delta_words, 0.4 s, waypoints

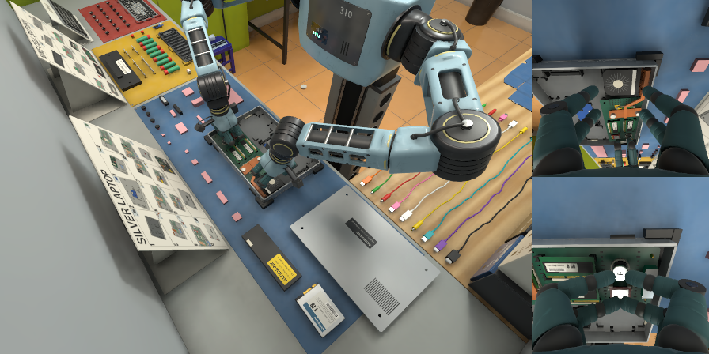R -135 723 629, 8 100 6, -60 1 80, 9, tips 19 -13 109, 19 13 109, -19 7 108, -19 -6 108. L 2 675 451, -17 96 23, -82 -1 -57, 57, tips 18 36 131, 19 -36 131, -19 -37 131, -19 36 131. Base. Camera 750, -2 84 55, 100 2 0

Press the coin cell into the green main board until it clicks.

R right 0 close 9t500502499i500497498m500499499r500502499 L left 29 down 5 away 100 tipaway 4 tipleft 3 open 1t500500500i500500500m500501500r500500500 B500500500
